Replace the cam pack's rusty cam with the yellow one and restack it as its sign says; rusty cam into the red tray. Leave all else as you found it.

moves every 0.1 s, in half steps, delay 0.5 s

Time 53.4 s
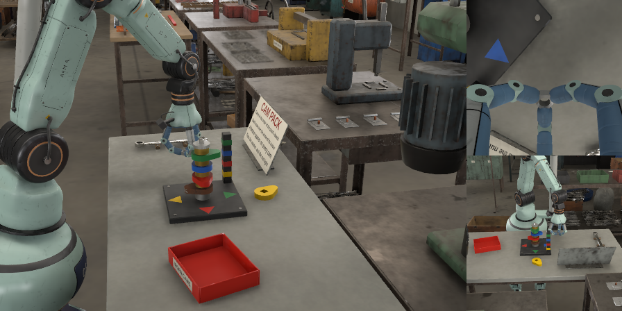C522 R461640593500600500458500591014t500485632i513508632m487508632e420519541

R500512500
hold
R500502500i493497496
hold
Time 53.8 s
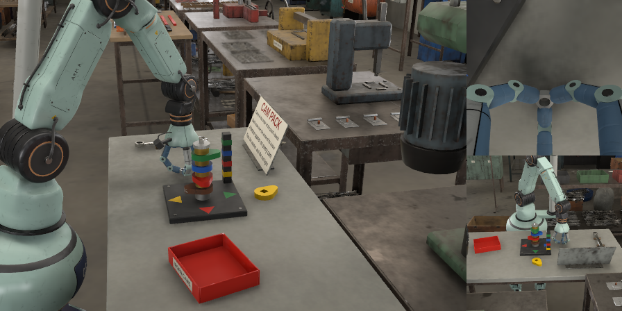C522 R460655597500600499463501593014t500485632i513508632m487508632e427525552

hold
R500500500501498498500t500502499i497499498m503499498
Rt500501500i500500501m501500500
R500500500500498500500t500498500i502501500m498501500
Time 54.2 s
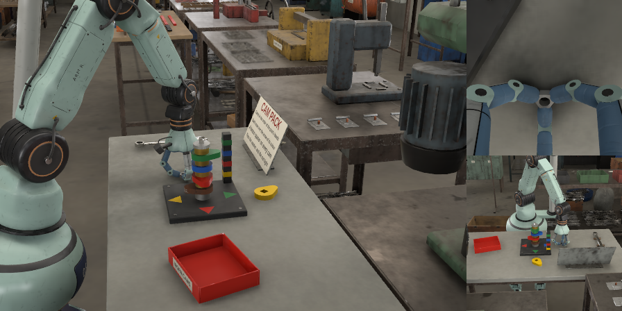C522 R460657597500600500463500593015t500485632i513508632m487508632e428527553

R500498500t500495500i504502500m497502500
R500490500500502500500t500492500i506503499m494503499
R500476500m494503500
R500456500500502500500t500497500i503502500m496502500
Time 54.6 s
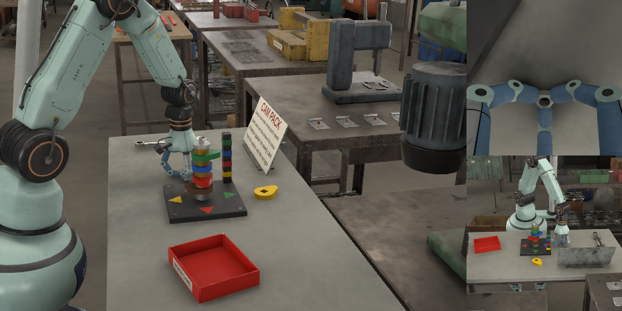C522 R460657598500600500462500593015t500485632i513508632m487508632e428527553

R500444500
R500450500
R501466498
R500484500
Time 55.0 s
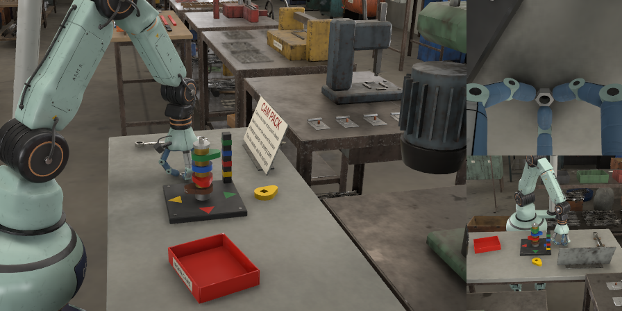C522 R460655597500600500463500593026t500479632i518511632m483511632e428526553

hold
R500500500
hold
Ri501500501m500500501
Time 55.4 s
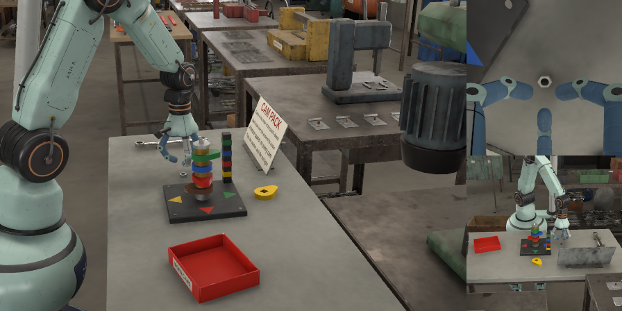C522 R460645597500600500463500593030t500477632i520512632m480512632e423522547

Rt500493506i506503506m494503506
Rt500477514i522512515m478512515
Rt500455515i537521515m464521515
Rt500452508i543525508m457525508
Ri529517501m471517501
Rt500481497i518510497m482510497
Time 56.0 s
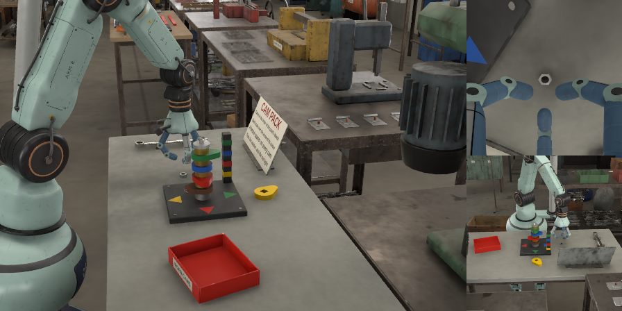C522 R460644597500600500463500593031t500477633i520512633m480512633e422521546

Rt500492499
hold
Rt500499500
R500498500t500506500i495497500m505497500
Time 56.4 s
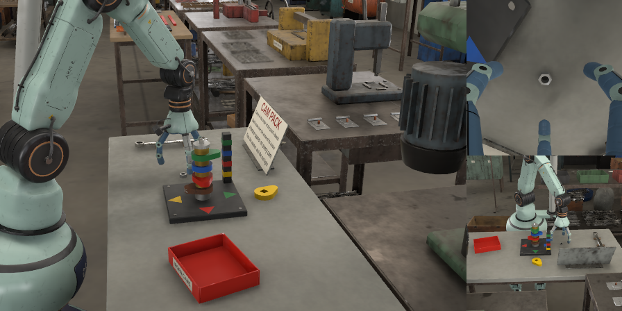C522 R460644597500600500463500593123t500430649i560534649m441535649e422521546

R501488498t500513500i489494500m510494500
R504472493500498500500m510494500
R506446485500496500500t500509500i490495500m509495500
R507422481500496500500t500506500i490494500m509495500
R510406475500494500500t500505500i490494500m510494500
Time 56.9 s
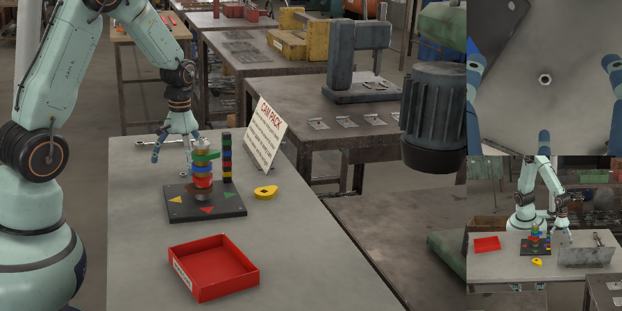C522 R460644597500600500463500593142t500418647i571541647m430541647e422521546

R511398474500494500500t500505500i490494500m509494500
R512396472500492500500t500507500i490494500m510494500
R513400466497492501500t500508500i490494500m510494500
R520420449497488501500t500508500i490494500m510495500
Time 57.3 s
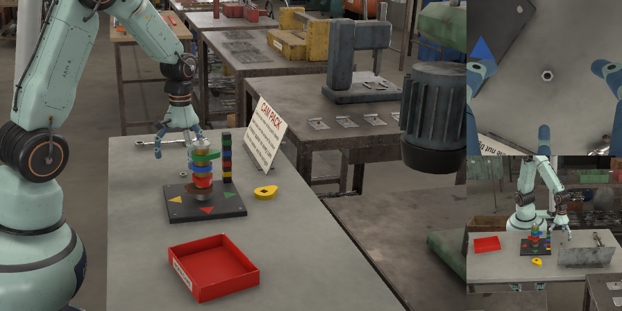C522 R460637596500600500462500592122t500431647i559534647m441534647e420519543

R529444434499484502500t500508500i491495500m510495500
R536470414500478500500t500508500i496498500m504498500
R539490405498476499500t500509500i497498500m504497500
R535506407498478499500t500509500
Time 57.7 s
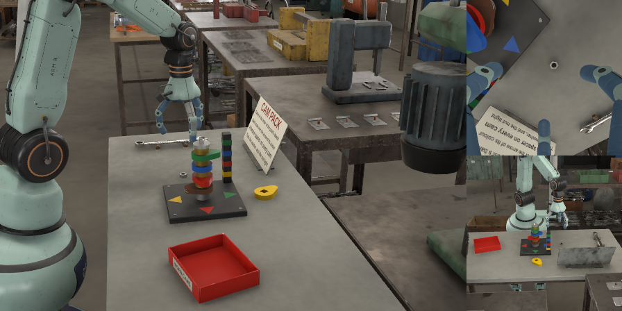C522 R462616590501600501457499590099t500438647i547527647m452528647e411514532

R534516418497480501500t500503499i493496499m507496499
R524520442497484501500t500514497i480489494m520489494
R516518465498490499500t500505499i495497499m505497499
R506510485t500502500i505503501m495503501
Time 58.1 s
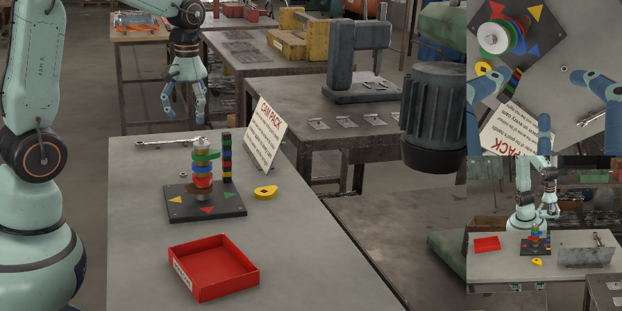C522 R468603577500600501447499585077t500448647i537521647m462522647e404512525

hold
hold
hold
R500510500
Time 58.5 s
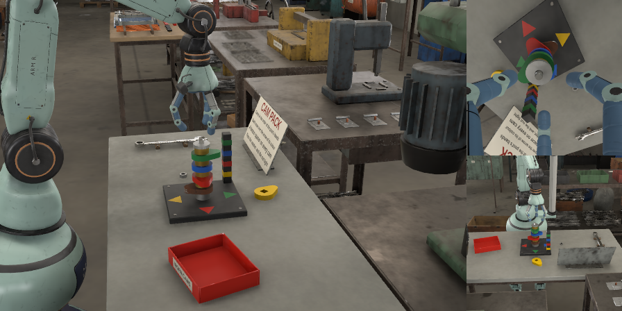C522 R475605560499600501435499576059t500457646i530517646m470517646e402512524

R500524500
R500540500
R500552500
R500550500
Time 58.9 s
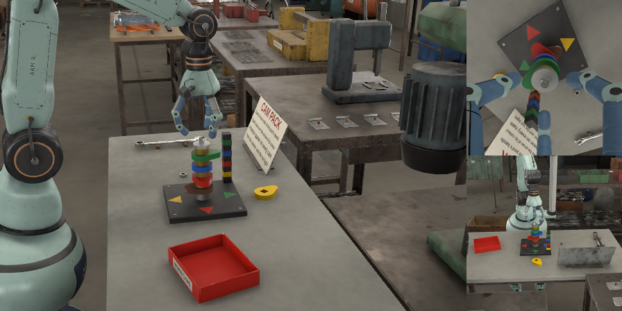C522 R476606558500600500433500575064t500459646i534520646m466520647e402512524

R500538500
R500528500
R500522500
R500512500
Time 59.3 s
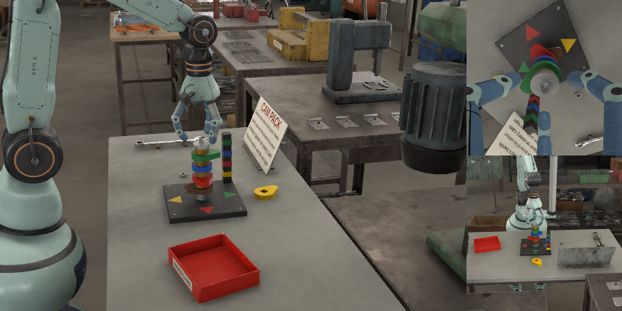C522 R476611558500600500434500575065t500459646i535520647m465520647e404512525

hold
hold
Rt500504500i496498500m504497500
hold
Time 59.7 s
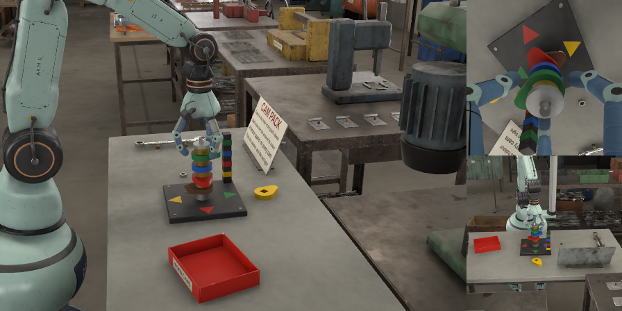C522 R476620558500600500434500575065t500459646i535520647m465520647e408513527

Rt500504500i496498500m504498500
Rt500504500i496497500m505498500
Rt500504500i496497500m505498500
Rt500504500i496497500m504497500
Rt500504500i499500500m500499500
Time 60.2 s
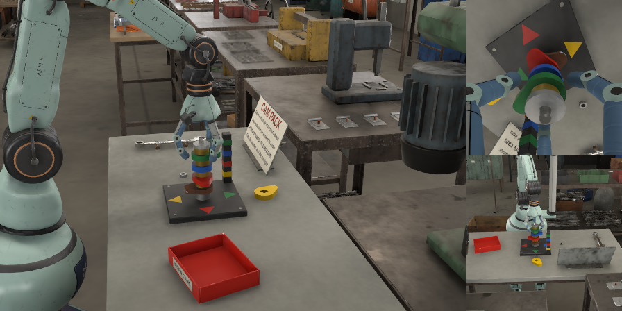C522 R476622558500600500434500575062t500461646i534519647m466519647e408514527

Rt500504501
Rt500501500i498499499m502499499
Rt500504498i491495497m510495497
Rt500509496i485491494m516491494
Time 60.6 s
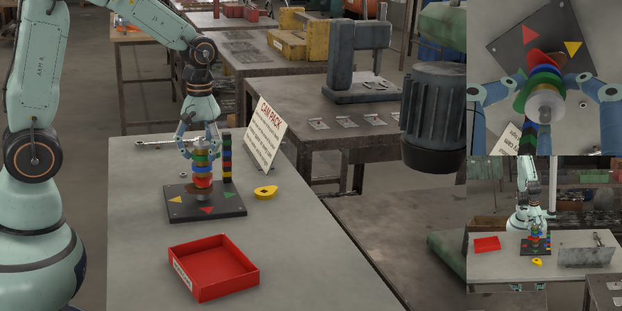C522 R476622558500600500434500575052t500466646i529517647m471517647e408514527

Rt500513496i482490493m519489493
R500498500t500512496m518490493
R500492500i483491494
R500484500
R500468500
R500452500
R500436500
R500434500
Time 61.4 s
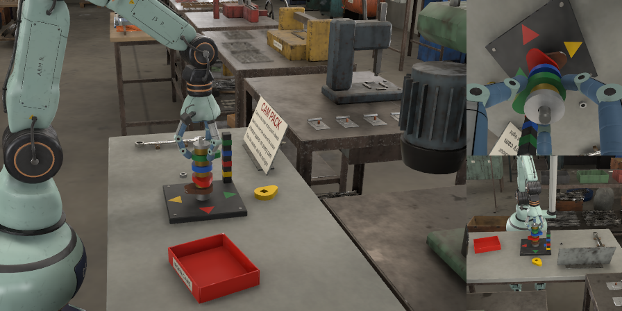C522 R476622558500600500434500575047t500469646i528515646m472516646e408514527

R500448500
R501466498
R501482498
hold
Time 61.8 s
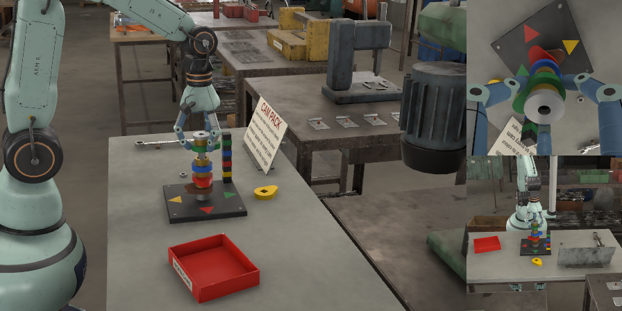C522 R476614558500600500434500575047t500469646i528515646m472516646e406513526

hold
hold
R492496507500498500500
R479492516500494500500
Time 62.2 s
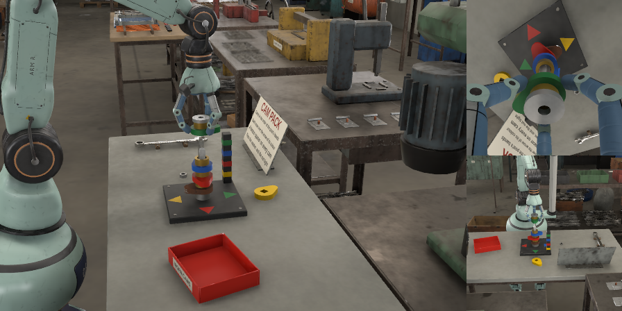C522 R476605558500600500434500575047t500469646i528515646m472516646e402512524

R461488531500486500500
R445490542500480500500
R436510551501478498500
R432534553501478498500
R439556550500478500500
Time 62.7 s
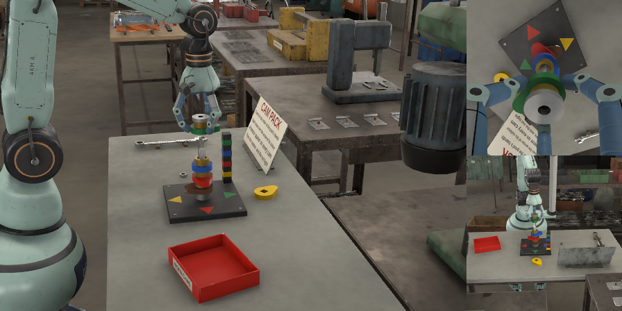C522 R475604558500600500433500574047t500469646i528515646m472516646e401512524

R443570546502480501500
R447576543502480501500
R445576542502480501500
R445576542502482501500
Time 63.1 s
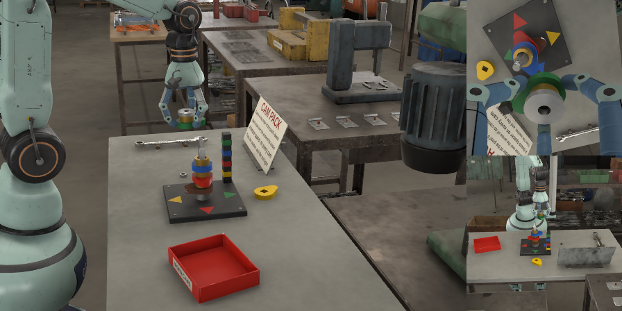C522 R465604566501600500424501565047t500469646i528515646m472516646e397511520

R445576542502482501500
R446576541500482500500
R450572538500482500500
R461568531502486501500
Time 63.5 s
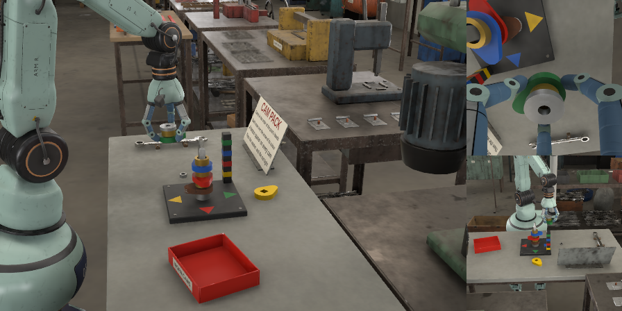C522 R452619577501600500415501552047t500469646i528515646m472516646e401512522

R475562520502492501500
R488548509
R496534502
R500522500
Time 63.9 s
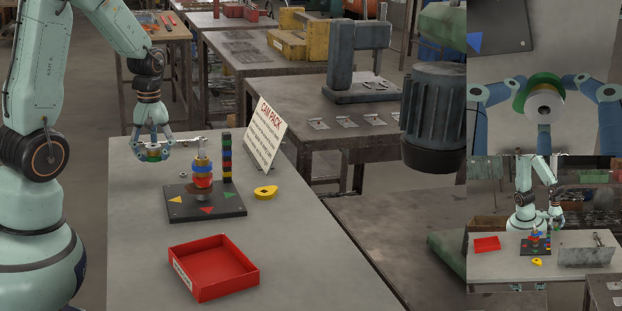C522 R440636586501600500408501540047t500469646i528515646m472516646e408514531

R500514500
R500506500
hold
hold
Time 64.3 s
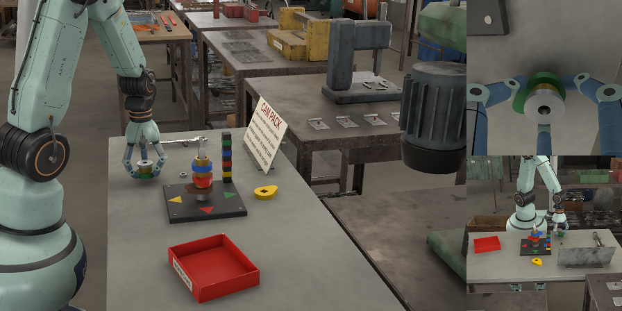C522 R434649590501600500406501533047t500469646i528515646m472516646e414517542

R500502500501498498500t500506498i491496497m509495497
R500500500501496498500t500499500i499500500m501500500
Rt500498500i502501500m498501500
Rt500496500i504502500m497502500
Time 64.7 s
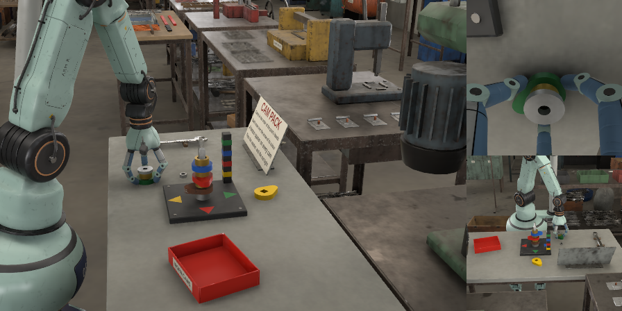C522 R434653590501600500406501534047t500469646i527515646m472516646e416519545

Rt500492500i507504500m493504500
R500498500i508505500m494504500
R500488500i508505501
R500474500500502500500i504502500
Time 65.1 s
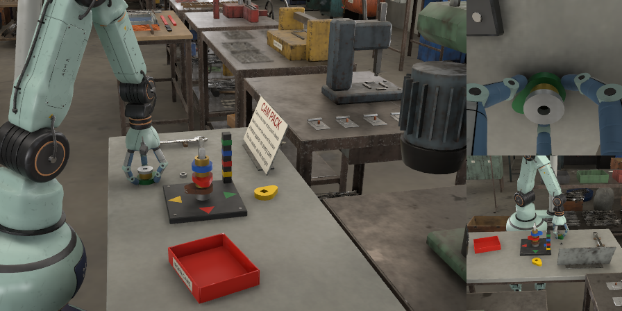C522 R434653590501600500405501532049t500467646i528516646m471516647e416519545

R501452498i500500501
R505434496500504500500i498499500
R517430487500514500500
R531432474499524502500
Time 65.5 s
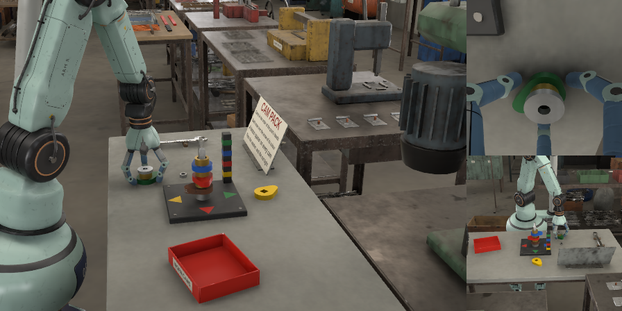C522 R434653590501600500405501532064t500460646i535520646m465520647e416518545

R550430462499534502500
R559428453499540502500
R560426452500544500500
R561424450498544499500
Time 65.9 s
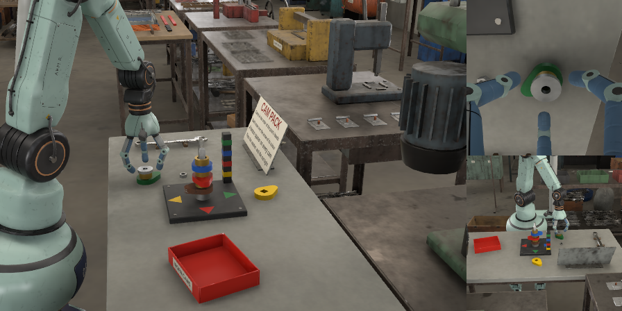C522 R435641590502600501406501535067t500459646i536521647m464520647e411515537

R561424450497544501500
R564426449497546501500
R568434447498548499500
R571448444498550499500
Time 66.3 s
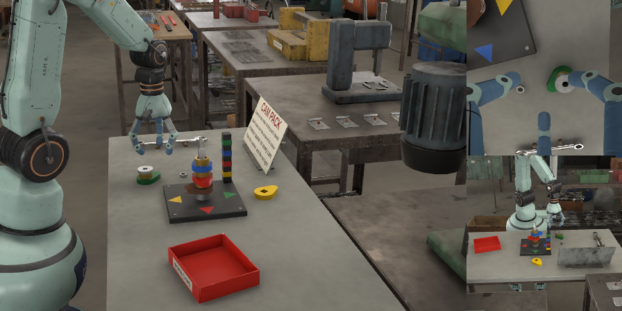C522 R446626581500600501419500558066t500459646i536520647m464520647e405513526

R570476446500550500500
R566500450500546500500
R547510463498532499500
R527510477498520499500
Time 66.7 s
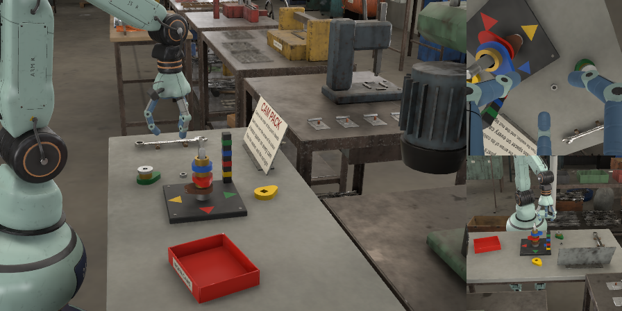C522 R459610571500600500442500582066t500459646i536520647m464520647e398512520

R512508491
R505504496
hold
hold
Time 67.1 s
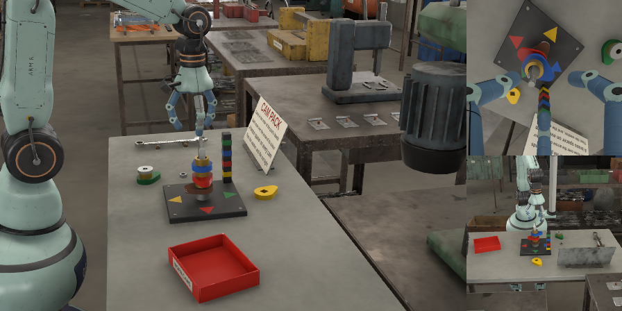C522 R473605560500600501474499597066t500459646i536520647m464520647e400512523

R499510502
R499522502
R499540502
R500554500500502500500
R500564500
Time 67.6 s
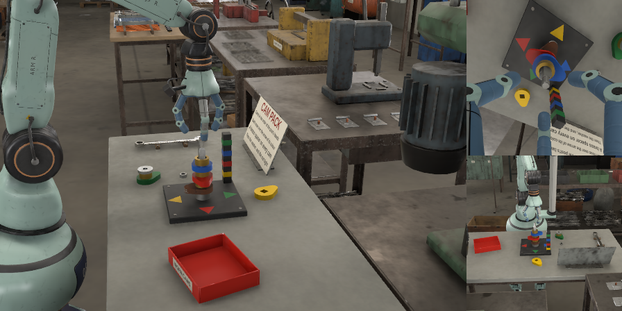C522 R476607557500600500479500598066t500459646i536520647m464521647e402512524

R500562500500500500500
R500552500
R500540500
R500530500
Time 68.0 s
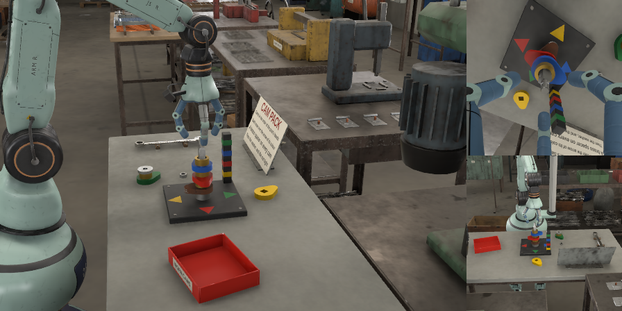C522 R475611558500600500479500598066t500459646i536520647m464521647e404512525

R500522500
hold
hold
hold
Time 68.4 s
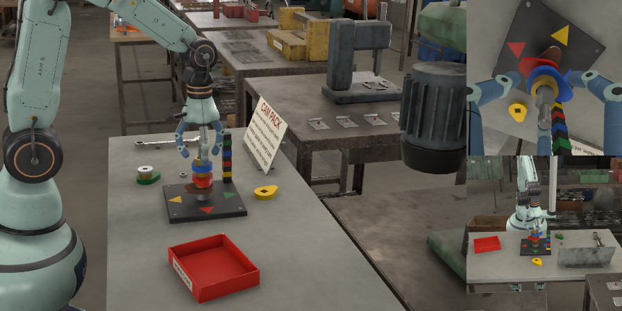C522 R475624558500600500480500598066t500459646i536520647m464521647e410514528

Rt500504500i496498500m504498500
hold
Rt500504500i496498500m504498500
Rt500504500i496498500m504498500
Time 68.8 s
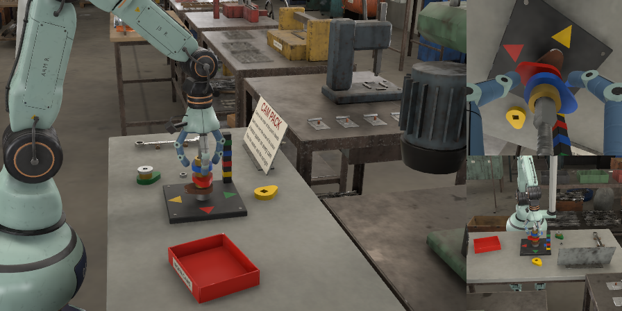C522 R475629558500600500480500598066t500459646i536520647m464521647e412515529

Rt500504500i496497500m504498500
Rt500504500i496497500m504498500
Rt500504500i496498500m504497500
Rt500504500i499500500m504497500
Rt500501501m499500500
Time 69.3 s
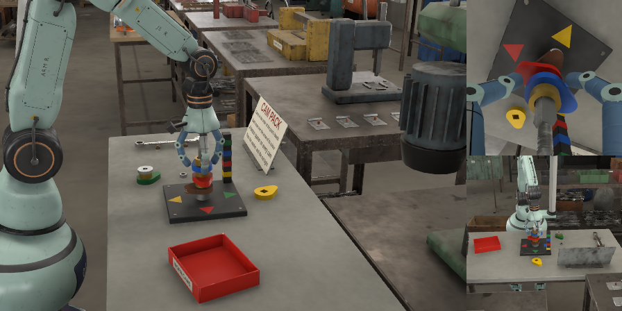C522 R475629558500600500480500598059t500463646i532519647m467519647e412515529

Rt500504499i493496498m507497498
Rt500509497i486492495m513493495
Rt500513495i482489493m518490493
R500498500
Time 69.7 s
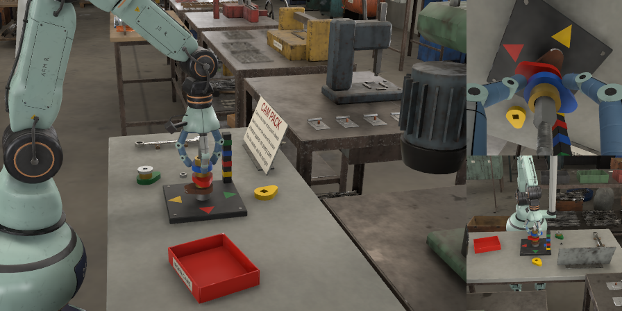C522 R475629558500600500480500598050t500468646i529516647m471517647e412515529

R500490500
R500476500t500511496i483491493
R500460500
R500442500
R500432500
R500430500
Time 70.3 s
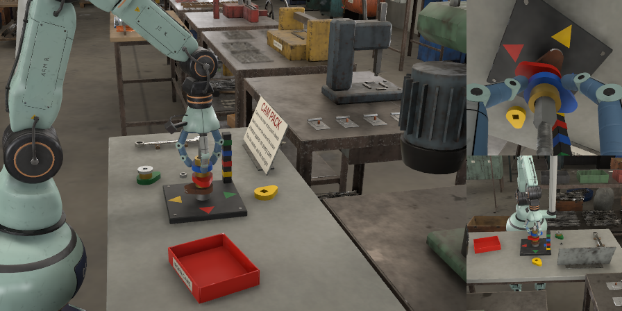C522 R475629558500600500480500598047t500470646i528515646m472516646e412515529

R500430500
R498442499
R498460499
R500476500
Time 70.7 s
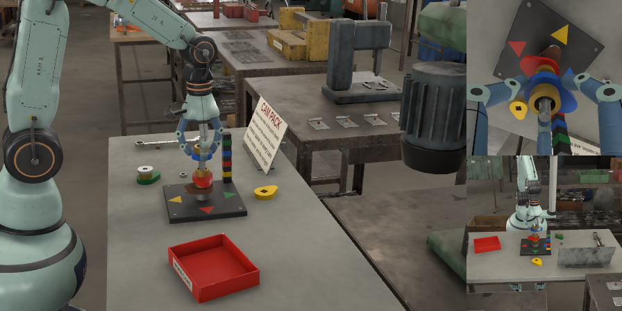C522 R476619558500600500480500598047t500470646i528515646m472516646e408513527

hold
hold
hold
hold
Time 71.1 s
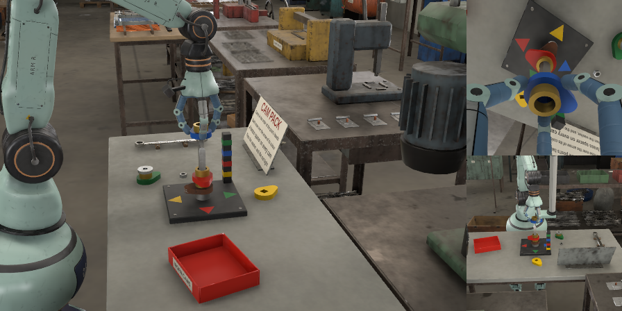C522 R475606558500600500480500598047t500470646i528515646m472516646e402512524

R497494489500504500500
R492492474500510500500
R483492449500518500500
R475500428500524500500
R473524419500526500500
